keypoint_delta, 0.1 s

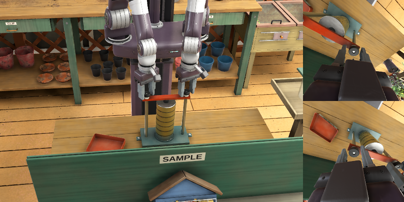R -4 904 1203, 0 100 0, 78 0 62, 44. L 166 903 1223, -1 100 -1, 88 1 47, 44. Base. Camera 1168, 1 62 79, 100 -2 0

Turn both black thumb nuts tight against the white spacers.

R500500500522500482477500518 L499500500483499522520500478 B500500500
